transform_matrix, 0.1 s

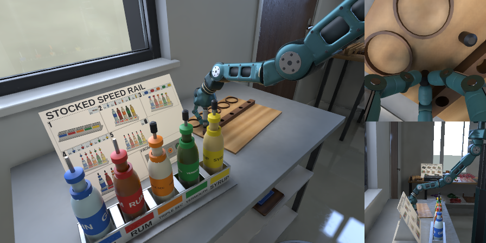R 575 -212 35, 1 0 -100, -99 13 -1, 9, tips 0 -14 150, 11 6 149, -10 6 149. Base. Camera 293 481 503, 42 -74 -52, -89 -46 -6
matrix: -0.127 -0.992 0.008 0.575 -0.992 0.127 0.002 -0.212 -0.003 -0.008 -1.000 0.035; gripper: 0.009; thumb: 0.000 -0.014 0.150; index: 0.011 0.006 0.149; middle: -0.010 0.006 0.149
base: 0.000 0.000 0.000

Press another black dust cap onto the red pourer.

matrix: -0.118 -0.993 0.007 0.574 -0.993 0.118 0.006 -0.207 -0.006 -0.006 -1.000 0.061; gripper: 0.000; thumb: 0.000 -0.003 0.144; index: -0.003 -0.002 0.141; middle: 0.003 -0.002 0.141
